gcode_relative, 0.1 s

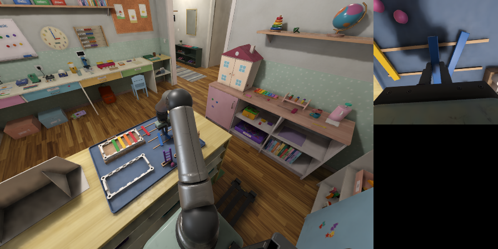R 599 -234 51, 0 0 -100, 3 100 0, 18. Base. Camera -6 93 733, 55 -50 -67, -67 -74 0

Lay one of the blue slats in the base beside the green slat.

G91 G1 X6.8 Y17.2 Z10.9 A0.0 B0.0 C0.0 S0.2
